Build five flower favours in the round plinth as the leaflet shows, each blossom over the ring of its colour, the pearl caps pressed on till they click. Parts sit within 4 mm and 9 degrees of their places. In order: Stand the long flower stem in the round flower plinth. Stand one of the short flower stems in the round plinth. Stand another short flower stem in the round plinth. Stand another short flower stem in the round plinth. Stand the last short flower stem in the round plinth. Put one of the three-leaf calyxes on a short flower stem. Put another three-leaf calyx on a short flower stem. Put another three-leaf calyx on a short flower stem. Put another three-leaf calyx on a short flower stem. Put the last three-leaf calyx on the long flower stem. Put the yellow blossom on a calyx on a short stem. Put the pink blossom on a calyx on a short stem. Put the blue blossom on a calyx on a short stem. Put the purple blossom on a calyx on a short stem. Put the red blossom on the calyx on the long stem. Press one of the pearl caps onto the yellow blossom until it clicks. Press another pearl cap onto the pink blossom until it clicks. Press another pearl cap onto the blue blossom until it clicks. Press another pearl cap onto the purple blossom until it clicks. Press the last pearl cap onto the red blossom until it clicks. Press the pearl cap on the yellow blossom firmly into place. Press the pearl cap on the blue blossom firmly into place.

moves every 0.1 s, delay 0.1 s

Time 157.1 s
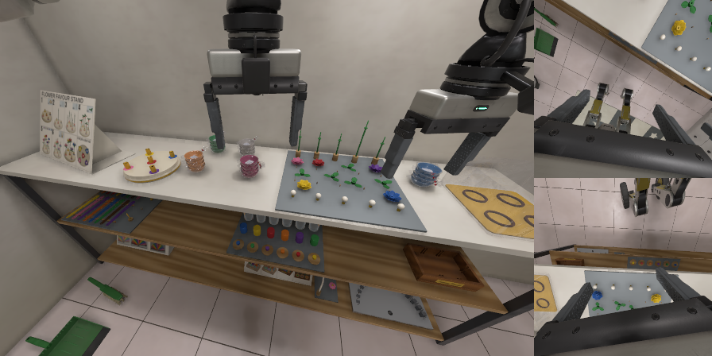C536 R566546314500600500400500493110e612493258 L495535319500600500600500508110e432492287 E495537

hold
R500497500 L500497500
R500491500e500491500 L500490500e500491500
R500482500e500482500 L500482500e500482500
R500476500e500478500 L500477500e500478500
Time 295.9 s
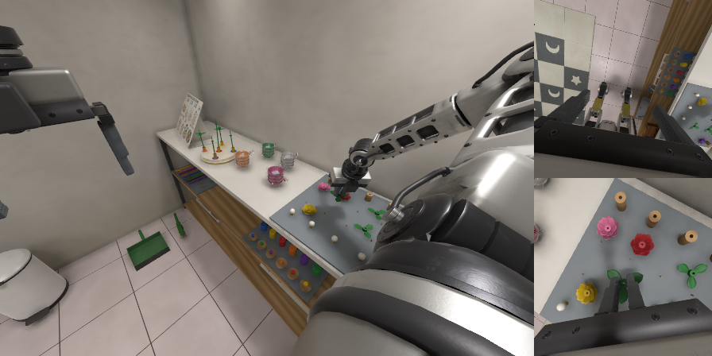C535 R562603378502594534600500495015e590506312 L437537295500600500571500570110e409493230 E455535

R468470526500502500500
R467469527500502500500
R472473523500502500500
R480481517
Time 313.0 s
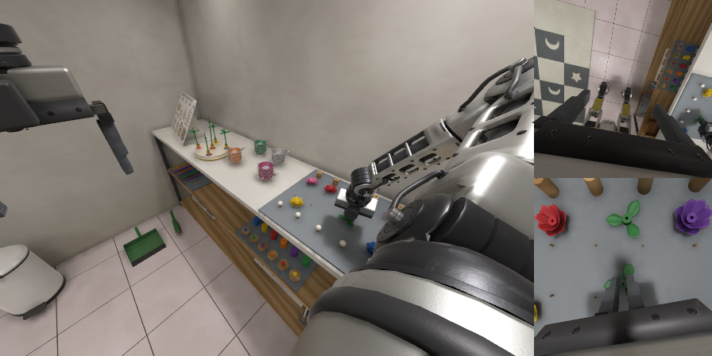C535 R573620360518594529585500448014e591509313 L437536295500600500571500570110e410493229 E455535

R487471505500497500500
R475466508500494500500
R467465511500492500500
R464466513500491500500
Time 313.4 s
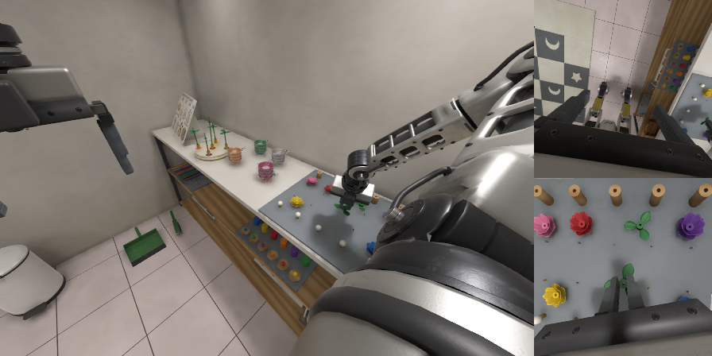C535 R564606364516594531589500454014e590503310 L437536295500600500571500570110e410493230 E455535

R463468513500491500500
R462469513500491500500e496501506
R461470513500490500500
R461470513500490500500
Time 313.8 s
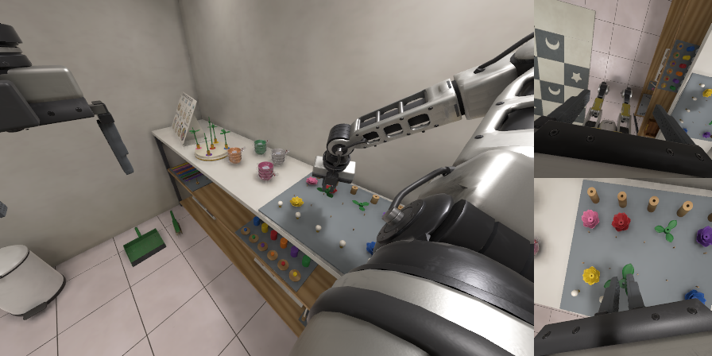C535 R547592370511594532595500468014e588504312 L437536295500600500571500570110e410493230 E455535

R461470514500491500500
R461470514500491500500
R463471513500491501500e491517518
R466473512500491501500e486509517
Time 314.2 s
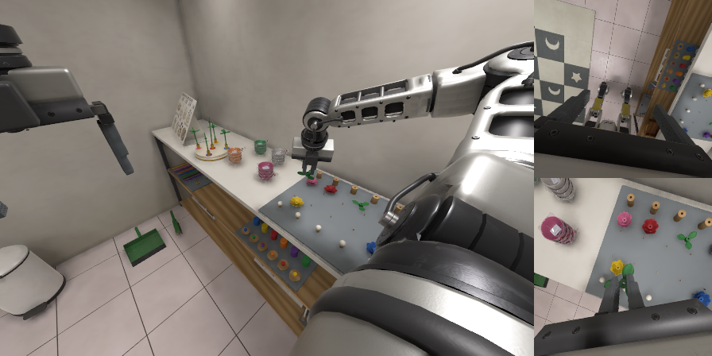C535 R530578375507594533598500481014e586511319 L437536295500600500571500570110e410493229 E455535

R473478509501493500500
R481485506501496500500
R490492504500498501500
R497498501500499501500
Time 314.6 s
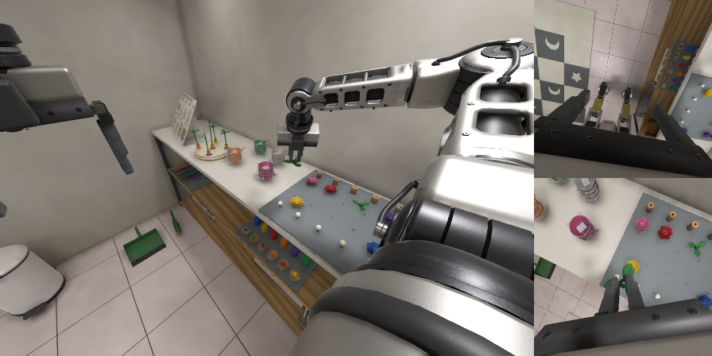C535 R522571378505594534599499488014e580509323 L437536295500600500571500570110e410493230 E455535

hold
hold
B501500500
B505500500
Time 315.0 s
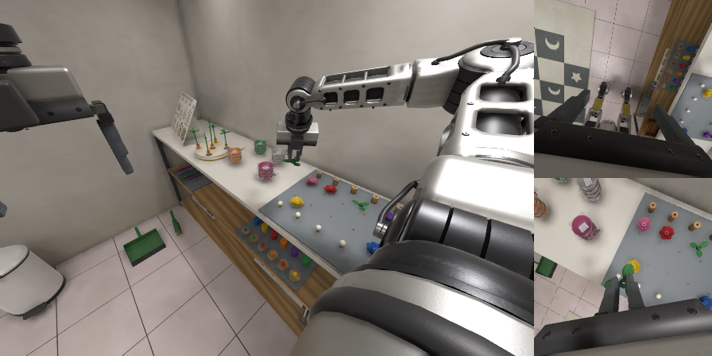C535 R521571378504594534599500489014e581509323 L437536295500600500571500570110e410493230 E455535

B512500500
R499500501 B520500500
B528500501
B536500501
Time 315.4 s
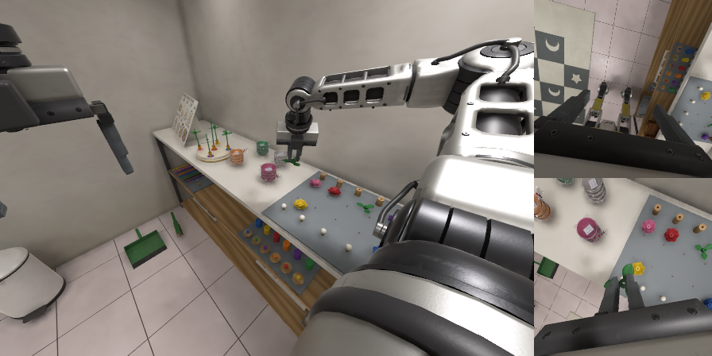C535 R521571378504594534599500489014e580509323 L437536295500600500571500570110e409493230 E455535

B543500501
B549500500
B555500501
B560500501
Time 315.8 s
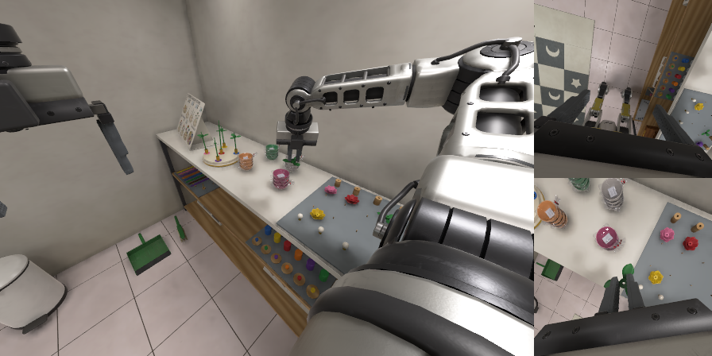C535 R521571378504594534599500489014e580509323 L437536295500600500571500570110e409493230 E455535

B563500501
B566500501
B568500501
B569500501
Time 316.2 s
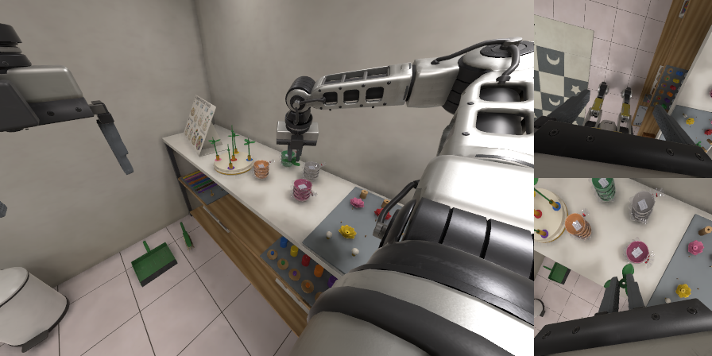C535 R521571378504594534599500489014e580509323 L437536295500600500571500570110e409493230 E455535

B569500501
B568500501
B566500501
B562500501
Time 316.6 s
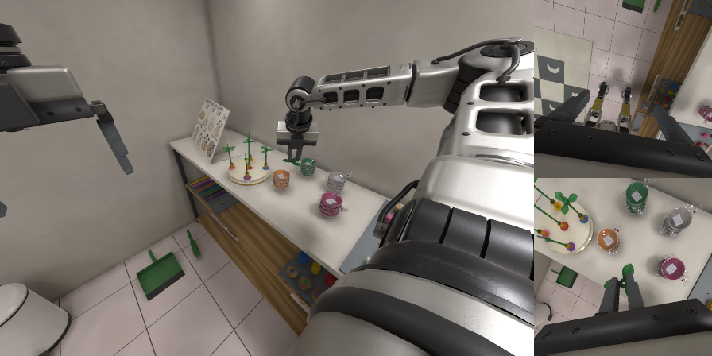C535 R521571378504594534599500489014e581509323 L437536295500600500571500570110e410493229 E455535

B558500501
B554500501
B548500501
B541500501
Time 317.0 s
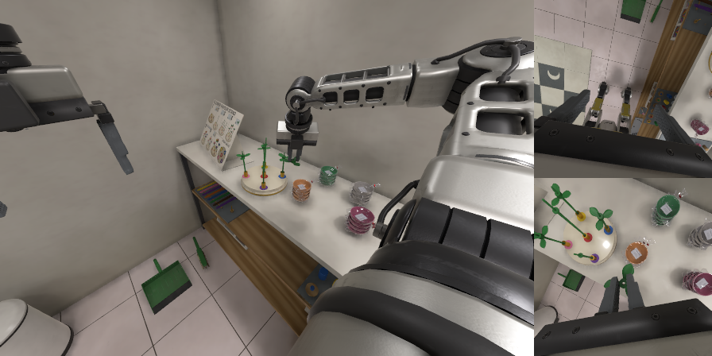C535 R521571378504594534599500489014e581509323 L437536295500600500571500570110e410493229 E455535

B534500500
B527500500
B519500500
B511500500
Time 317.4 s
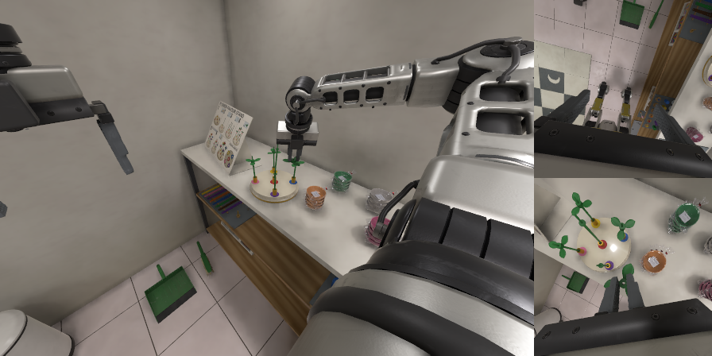C535 R521571378504594534599500489014e581509323 L437536295500600500571500570110e410493229 E455535

hold
hold
R503501500500498500500 B500500500
R505504500500495500500
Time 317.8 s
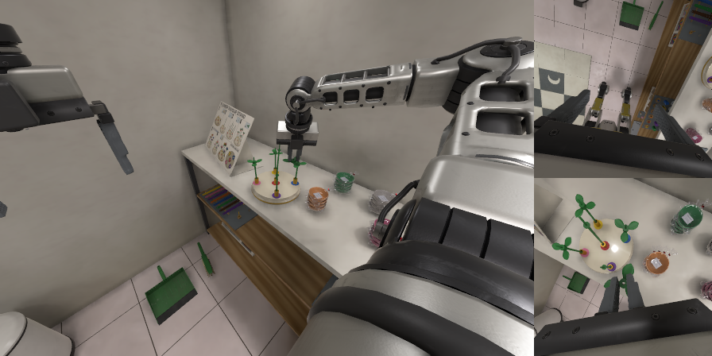C535 R522571379504594534599500490014e581510323 L437536295500600500571500570110e410493230 E455535

R504510500500496500500
R503513500500497500500
R502512500
R501510500
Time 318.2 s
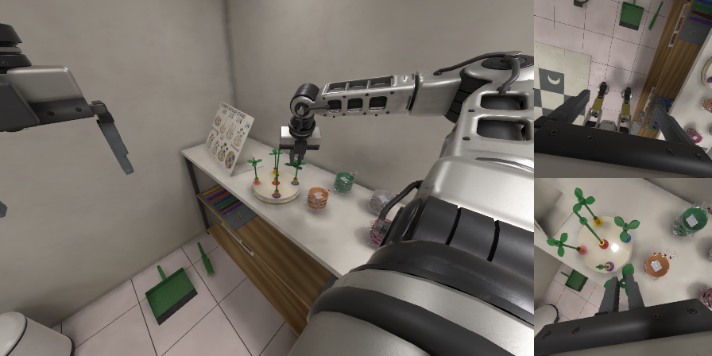C535 R523576378502594534600500495014e583513323 L437536295500600500571500570110e410493230 E455535

R500507500
R500505500
R500503500
R500502500
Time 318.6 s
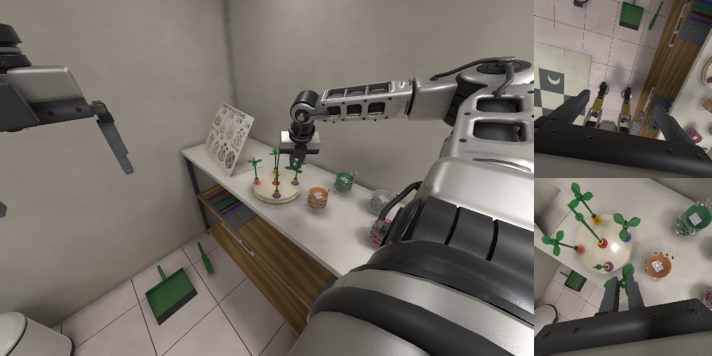C535 R523579379502594534600500495014e583514323 L437536295500600500571500570110e410493230 E455535

hold
hold
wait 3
R494500505
R487499510
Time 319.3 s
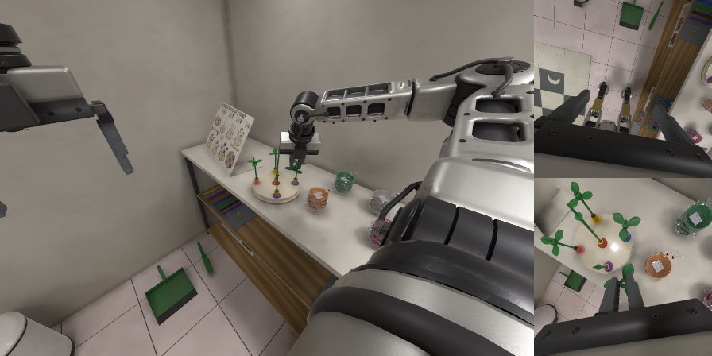C535 R523579379502594534600500495014e582514324 L437536295500600500571500570110e410493230 E455535

R483500514
R480500516
R479501515
R481502513
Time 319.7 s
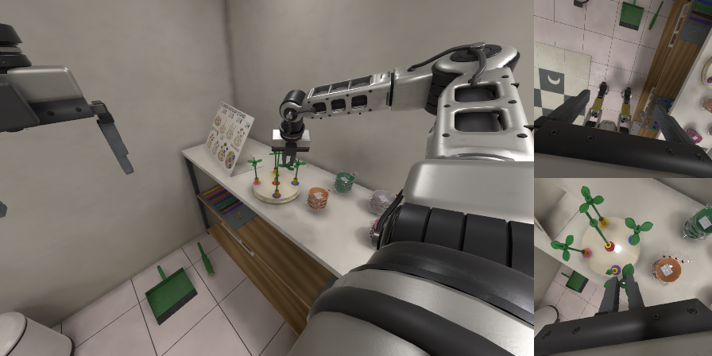C535 R515579385502594534600499495014e571507329 L437536295500600500571500570110e410493230 E455535

R486505510
R490507507
R495506504
R498505502
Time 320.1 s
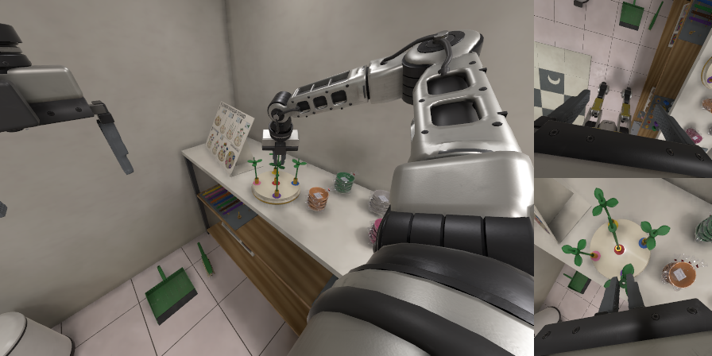C535 R509581389502594534600500495014e564506332 L437536295500600500571500570110e410493230 E455535

R500505500
R501504500
R501504500
R500505500
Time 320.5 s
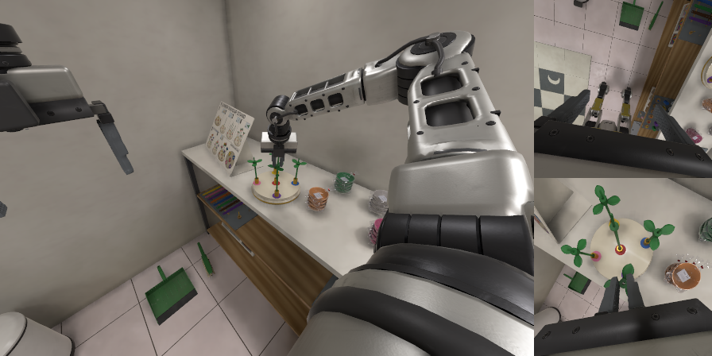C535 R509583389502594534600500495014e564507332 L437536295500600500571500570110e410493230 E455535

R500509500
R500513500
R500515499
R500514499
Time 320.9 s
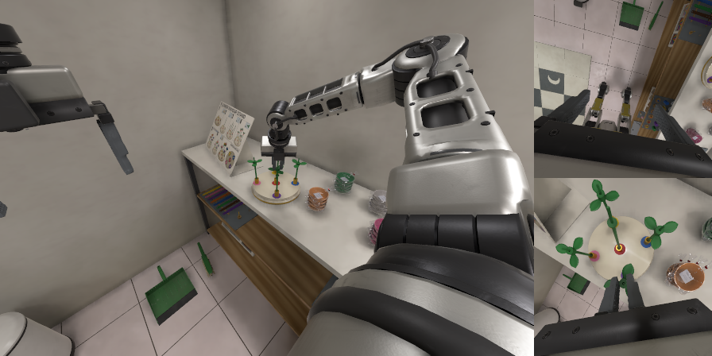C535 R509588389502594534600500495014e563508333 L437536295500600500571500570110e410493230 E455535

R500509500
hold
R500500500
hold
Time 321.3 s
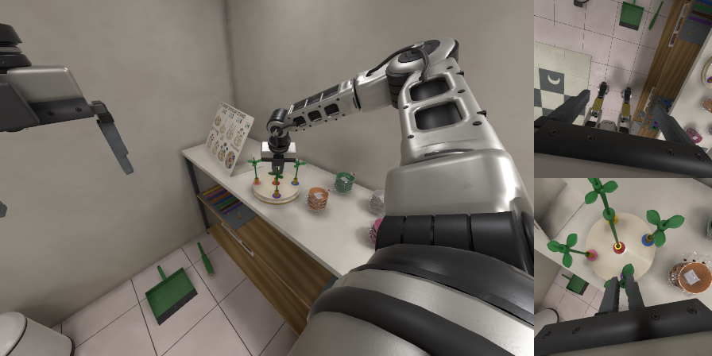C535 R509591389502594534600500495014e562508334 L437536295500600500571500570110e410493230 E455535

hold
R500500500500500500516
hold
hold
hold
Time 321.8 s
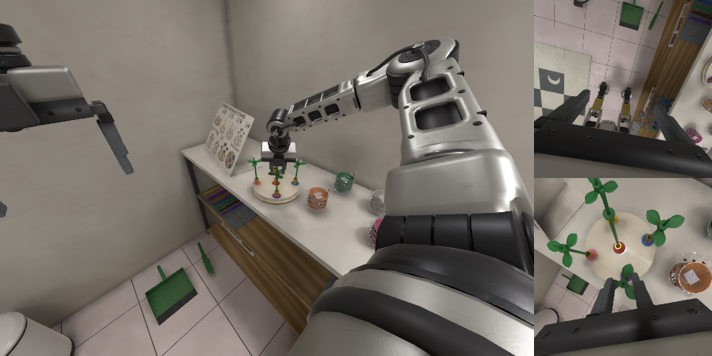C535 R509591389502594534600500495030e562508334 L437536295500600500571500570110e410493230 E455535

R500495500
R500486500
R506478498500502500500
R518474495500505500500
